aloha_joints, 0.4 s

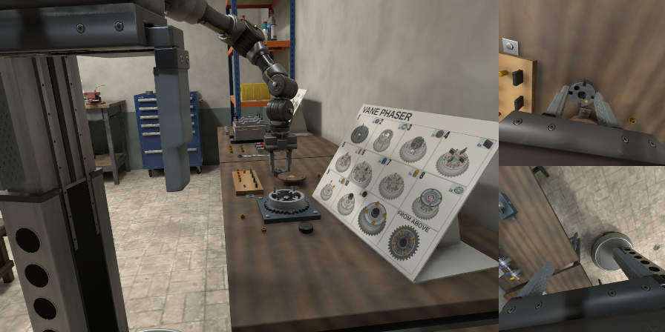R joints 121 73 -133 130 -75 -1 -131, 349 -451 296, 0 0 -100, -100 -9 0, 110. L joints 62 59 -111 91 -44 -14 46, 389 462 28, 0 0 -100, 95 30 0, 47. Torso joints 888. Base. Camera 493 -627 352, -19 94 -27, 98 19 -3
[1.084, 1.023, -1.943, 1.581, -0.775, -0.252, 0.808, 0.43, 2.112, 1.272, -2.313, 2.269, -1.305, -0.019, -2.293, 1.00, 0.888, 0.000, 0.000, 0.000]

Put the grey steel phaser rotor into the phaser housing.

[1.168, 1.052, -1.966, 1.679, -0.839, -0.268, 0.799, 0.34, 2.112, 1.276, -2.314, 2.269, -1.305, -0.021, -2.296, 1.00, 0.888, 0.000, 0.000, -0.001]
